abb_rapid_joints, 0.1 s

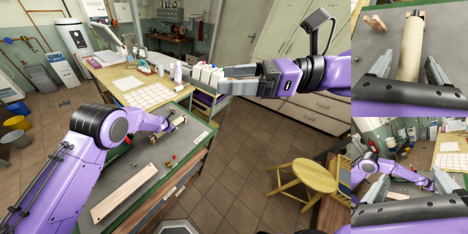R joints 146 84 77 127 124 52 -24, 401 -149 1369, 46 85 -25, 87 -48 -5, 94. L joints 120 -19 11 78 139 -9 11, 669 -17 922, 62 -36 -70, -73 -59 -34, 72. Torso joints 782. Base. Camera 132 -5 1502, 72 -4 -69, -6 -100 0
T_ROB_R: MoveAbsJ [145.9,84.0,77.2,126.8,124.2,52.3,-24.3], vmax, fine, tool0;
T_ROB_R: g_MoveTo 94.0;
T_ROB_L: MoveAbsJ [119.6,-18.9,11.1,78.2,139.0,-9.0,10.6], vmax, fine, tool0;
T_ROB_L: g_MoveTo 72.4;
Set_torso [781.8];
Set_base [0.0,0.0,0.0];

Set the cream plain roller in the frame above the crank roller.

T_ROB_L: MoveAbsJ [119.8,-18.9,11.0,78.5,139.1,-9.2,10.7], vmax, fine, tool0;
T_ROB_L: g_MoveTo 34.4;
